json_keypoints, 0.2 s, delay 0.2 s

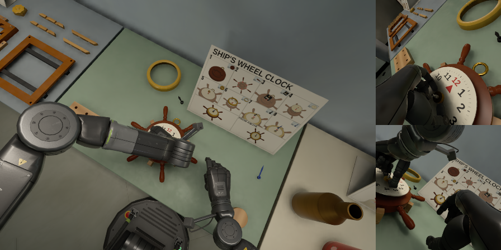R 476 -49 97, 37 32 -87, 77 42 48, 30, tips 14 16 125, 15 77 125, 6 43 74, -10 40 66, -22 39 59. L 488 147 62, 0 0 -100, -21 -98 0, 16, tips 17 -25 106, 17 -69 108, 6 -44 67, -10 -42 59, -21 -40 54. Base. Camera 361 9 788, 30 11 -95, 50 -86 6
{"right": {"points": [431.7, -88.1, 201.1, 457.3, -59.7, 84.7, 495.4, -38.8, 108.7], "thumb": [14.4, 15.8, 124.6], "index": [15.3, 77.3, 125.1], "middle": [6.1, 43.5, 74.5], "ring": [-10.0, 40.1, 66.2], "little": [-21.5, 38.7, 59.2]}, "left": {"points": [487.8, 147.4, 181.7, 484.4, 129.4, 61.8, 492.1, 164.7, 61.7], "thumb": [17.4, -25.3, 106.3], "index": [17.0, -68.6, 107.9], "middle": [6.5, -44.1, 67.0], "ring": [-9.8, -42.0, 58.9], "little": [-21.4, -39.6, 54.0]}, "base": [0.0, 0.0, 0.000]}

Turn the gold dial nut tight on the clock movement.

{"right": {"points": [432.3, -88.8, 200.8, 458.0, -60.4, 84.4, 495.9, -39.6, 108.3], "thumb": [14.6, 16.0, 124.6], "index": [15.3, 77.8, 125.2], "middle": [6.1, 44.0, 74.8], "ring": [-10.3, 40.1, 66.7], "little": [-21.3, 38.6, 59.3]}, "left": {"points": [488.8, 144.8, 181.5, 500.2, 130.1, 61.6, 477.1, 158.3, 61.5], "thumb": [17.3, -25.1, 106.3], "index": [16.8, -69.2, 108.2], "middle": [6.5, -44.1, 73.0], "ring": [-9.7, -40.1, 65.3], "little": [-20.8, -39.3, 57.3]}, "base": [-0.1, 0.1, 0.000]}
